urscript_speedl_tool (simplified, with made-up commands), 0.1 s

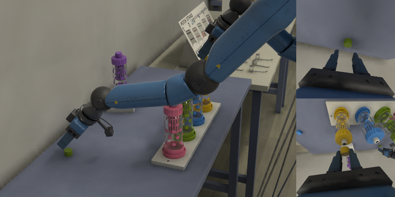R 178 552 1484, -55 83 13, -22 0 -98, 26. L -301 737 1213, -63 75 19, -29 0 -96, 44. Base. Camera 793, -2 44 90, 100 4 0

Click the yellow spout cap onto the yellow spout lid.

right: speedl(in_tool([0.033, 0.009, 0.060, 0.00, 0.00, 0.00]), a=5)
right: rq_move(212)
left: speedl(in_tool([0.060, 0.000, 0.069, 0.00, 0.00, 0.00]), a=5)
left: rq_move(136)
set_base([0.000, 0.000, 0.00])
